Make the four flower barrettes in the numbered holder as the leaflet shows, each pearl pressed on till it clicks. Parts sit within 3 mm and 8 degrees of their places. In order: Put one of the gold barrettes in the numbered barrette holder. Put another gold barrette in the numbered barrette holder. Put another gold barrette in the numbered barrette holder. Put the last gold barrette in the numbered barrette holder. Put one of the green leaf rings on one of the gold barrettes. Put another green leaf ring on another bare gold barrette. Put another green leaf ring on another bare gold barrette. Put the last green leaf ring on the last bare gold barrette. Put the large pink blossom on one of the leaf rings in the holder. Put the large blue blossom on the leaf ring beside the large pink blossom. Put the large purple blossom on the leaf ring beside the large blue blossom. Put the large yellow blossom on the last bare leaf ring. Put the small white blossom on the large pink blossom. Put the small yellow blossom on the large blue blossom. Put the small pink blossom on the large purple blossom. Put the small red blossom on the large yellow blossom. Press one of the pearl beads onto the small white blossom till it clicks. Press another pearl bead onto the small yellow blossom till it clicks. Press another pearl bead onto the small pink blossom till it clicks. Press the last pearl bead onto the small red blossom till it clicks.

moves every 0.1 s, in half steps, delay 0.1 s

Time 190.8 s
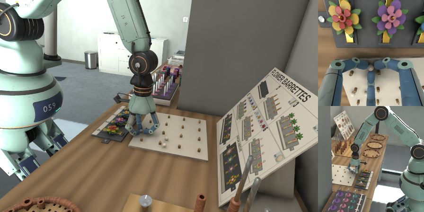C524 R489594400500600500569500572016t500484633i514508633m486508632e448456413

Rt500504500i496498500m504498500
Rt500504500i496498500m504498500
Rt500500499i499500499m500499499
Rt500505495i491495493m508495493
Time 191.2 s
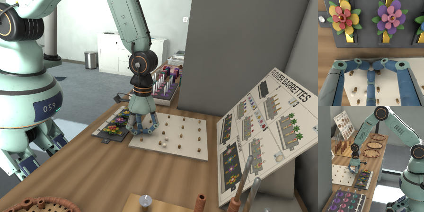C524 R489594400500600500569500572010t500488633i511506633m489507633e448456413

Rt500511491i484491486m515491487
Rt500515488i480488481m520489482
Rt500514490i481489483m519490484
hold
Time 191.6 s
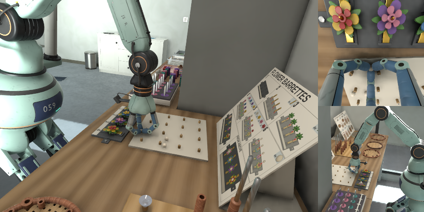C524 R489594400500600500569500572007t500489631i510506631m490506631e448456413

hold
R500488500
R500472500
R499454502498500501500
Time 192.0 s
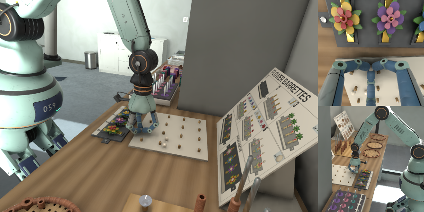C524 R489592400500600500569500572007t500489631i510506632m490506631e447455413

R496442507
R483448528
R465464552
R449482577
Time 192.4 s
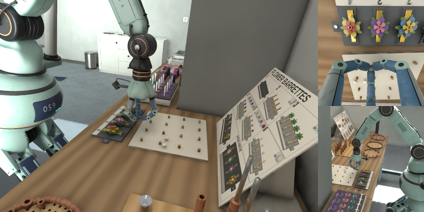C524 R487581404500600499569500572007t500489631i510506632m490506631e441447416

R442496594
R445508589
R453514574
R470520546502500501500
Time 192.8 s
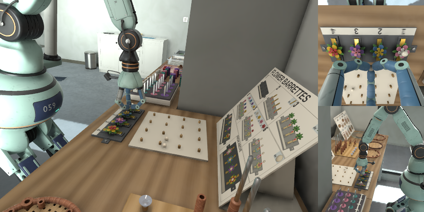C524 R475581422500600499569501572007t500489631i510506632m490506631e436441425

R484522523
R495518510
hold
R500502500
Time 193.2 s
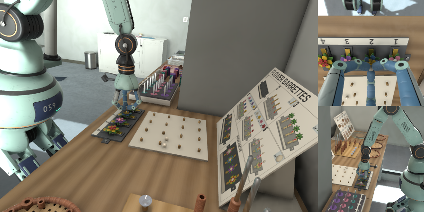C524 R472585427500600500569501572007t500489631i510506632m490506631e438442428

hold
hold
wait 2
R500506500
R500510500
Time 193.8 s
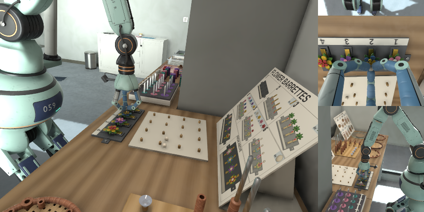C524 R472585427500600500569500572007t500489631i510506632m490506631e438442427

R504510501
R504508499
R502506499
R500506500
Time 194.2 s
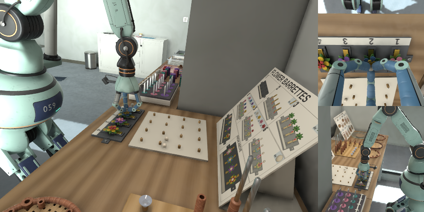C524 R472587427500600500569500572007t500489631i510506632m490506631e439443427

hold
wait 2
R500504500
R500506500
R500508500
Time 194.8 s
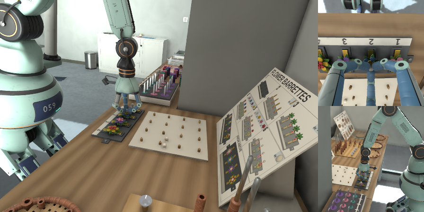C524 R472588427500600500569500572007t500489631i510506632m490506631e440444427

R500512500
R500514500
R500516500
hold
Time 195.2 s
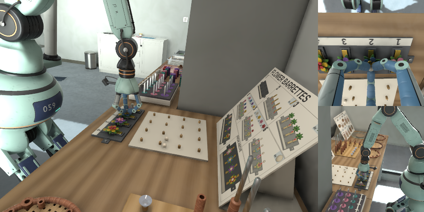C524 R472588427500600500569500572007t500489631i510506631m490506631e440444427

R500514500500500500500
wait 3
R500508500
R500504500
R500498500
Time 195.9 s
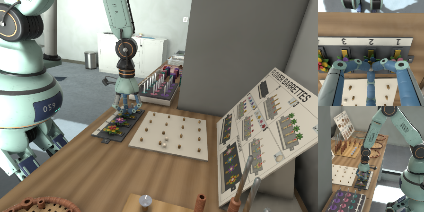C524 R472588427500600500569500572007t500489631i510506631m490506631e440444427

R500494500
R500494500
hold
hold
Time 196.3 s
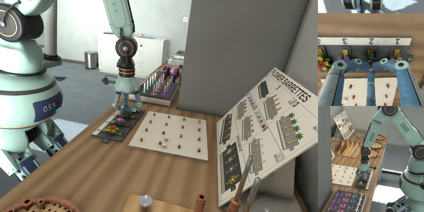C524 R472587427500600500569500572007t500489631i510506632m490506631e440444427

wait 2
R500504500
R500506500
R500504500
Rt500511492i485491487m515492488
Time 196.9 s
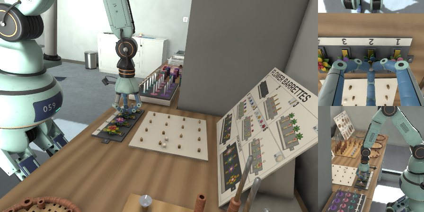C524 R472588427500600500569500572007t500489631i510506632m490506631e440444427

Rt500504497i494497496m505497496
Rt500499500i501500500m499500500
Rt500497500i503502500m497502500
Rt500495500i504503500m496502500
Ri503502500m497502500
Rt500497500i503502500
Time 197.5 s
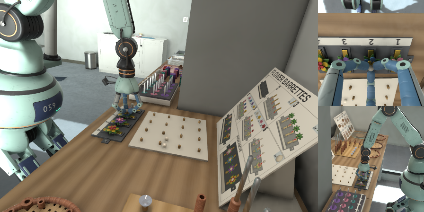C524 R472588427500600500569500572013t500486631i512507632m487507631e440444427

Rt500498501m498501501
hold
Rt500499501i501500501
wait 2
R500488500
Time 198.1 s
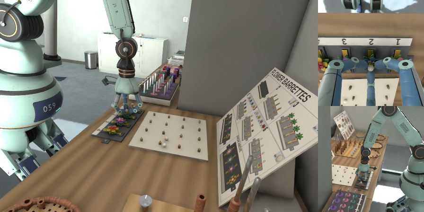C524 R472588427500600500569500572020t500482633i516509633m485509632e440444427

R501474498
R511456488500506500500
R528444473500514500500t500498500i501501500m498501501
R554458449500528500500
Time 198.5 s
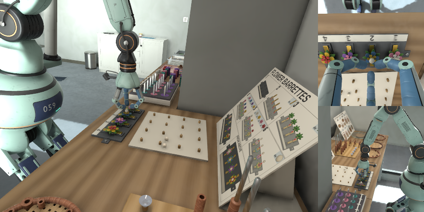C524 R474581425500600500571500570020t500482633i516509633m485509632e436441427

R579482429500540500500
R591496418500546500500
R592500415500546500500
R591502418500546500500
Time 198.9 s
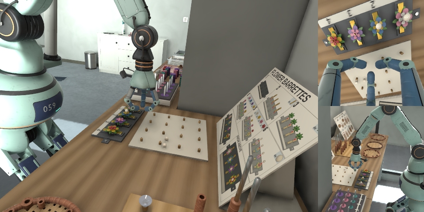C524 R491577410500600500589500546023t500480633i517510633m483510633e438443421

R589506418499546498500
R576518430499540498500
R559528445499532498500
R536530467498518499500
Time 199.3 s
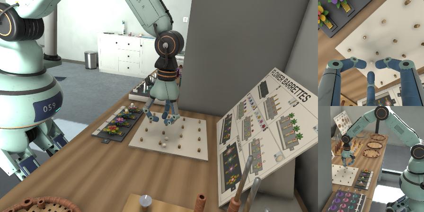C524 R509579394499600501599500516023t500480633i517510633m483510633e447455413

R516526485
R507518496
R502510499
hold
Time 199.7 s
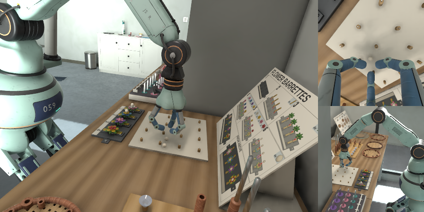C524 R513584390500600500599500511023t500480633i517510633m483510633e452462410

hold
hold
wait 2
R498512501
R496524501
